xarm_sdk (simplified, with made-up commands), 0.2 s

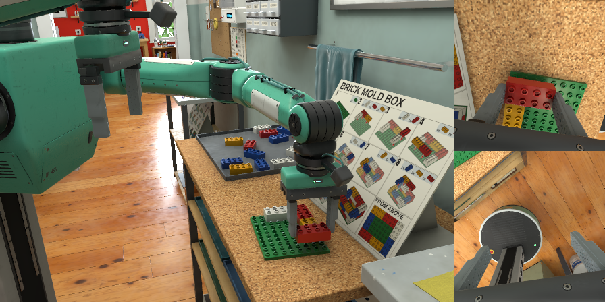R 381 -241 306, 0 0 -100, 0 -100 0, 110. L 670 -101 53, -1 1 -100, -96 -29 1, 62. Base. Camera 649 -786 451, -18 92 -33, 98 18 -5
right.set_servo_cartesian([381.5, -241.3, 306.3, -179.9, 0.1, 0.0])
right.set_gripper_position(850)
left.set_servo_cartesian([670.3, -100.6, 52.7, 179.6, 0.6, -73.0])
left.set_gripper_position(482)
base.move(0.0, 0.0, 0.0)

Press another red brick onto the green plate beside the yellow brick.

right.set_servo_cartesian([381.8, -241.3, 306.2, -180.0, 0.2, 0.0])
left.set_servo_cartesian([670.2, -99.4, 40.6, 179.6, 0.5, -72.9])
left.set_gripper_position(407)
